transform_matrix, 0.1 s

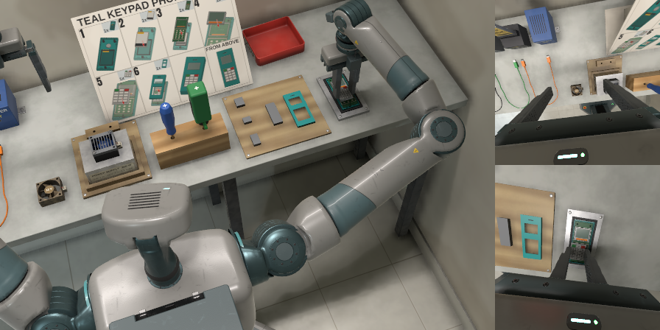R 486 -575 45, 0 1 -100, 0 -100 -1, 33. L 580 212 264, 0 0 -100, 0 -100 0, 128. Base. Camera -477 -65 1286, 55 -13 -83, -31 -95 -6
right matrix: 1.000 -0.002 -0.003 0.486 -0.002 -1.000 0.007 -0.575 -0.003 -0.007 -1.000 0.045; gripper: 0.033
left matrix: 1.000 0.000 -0.002 0.580 0.000 -1.000 0.000 0.212 -0.002 0.000 -1.000 0.264; gripper: 0.128
base: 0.000 0.000 0.000

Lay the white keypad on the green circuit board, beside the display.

right matrix: 1.000 -0.001 -0.002 0.483 -0.001 -1.000 0.001 -0.582 -0.002 -0.001 -1.000 0.040; gripper: 0.029
left matrix: 1.000 0.000 -0.001 0.580 0.000 -1.000 0.000 0.212 -0.001 0.000 -1.000 0.264
